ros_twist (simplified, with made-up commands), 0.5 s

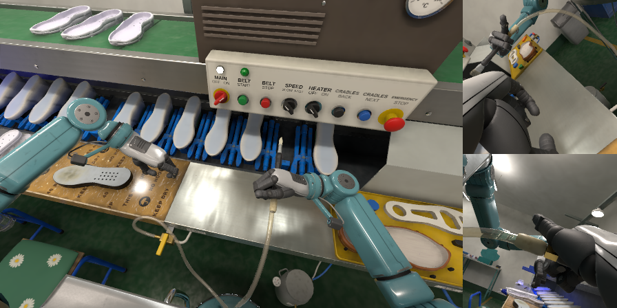R 371 19 167, -37 80 -48, 12 55 83, 0, tips 66 96 79, 22 45 66, 4 44 58. L 403 262 138, 4 -10 -99, 1 99 -10, 18, tips 17 -24 107, 17 -70 108, 6 -44 74. Base. Head 12 50. Camera 151 16 587, 63 13 -77, 21 -98 0

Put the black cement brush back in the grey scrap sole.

right_twist: {linear: {x: 0.017, y: 0.084, z: 0.051}, angular: {x: 0.26, y: -0.63, z: 0.11}}
right_gripper: {position: 0.000}
right_thumb: {thumb_x: 0.000, thumb_y: 0.000, thumb_z: 0.000}
right_index: {index_x: 0.000, index_y: 0.000, index_z: 0.000}
right_middle: {middle_x: 0.000, middle_y: 0.000, middle_z: 0.000}
left_twist: {linear: {x: 0.039, y: -0.115, z: 0.076}, angular: {x: -0.66, y: -0.28, z: -0.04}}
left_gripper: {position: 0.018}
left_thumb: {thumb_x: 0.000, thumb_y: 0.000, thumb_z: 0.000}
left_index: {index_x: 0.000, index_y: 0.000, index_z: 0.000}
left_middle: {middle_x: 0.000, middle_y: 0.000, middle_z: 0.000}
cmd_vel: {linear: {x: 0.000, y: 0.000}, angular: {z: 0.000}}
head: {pan: 0.00, tilt: 0.00}
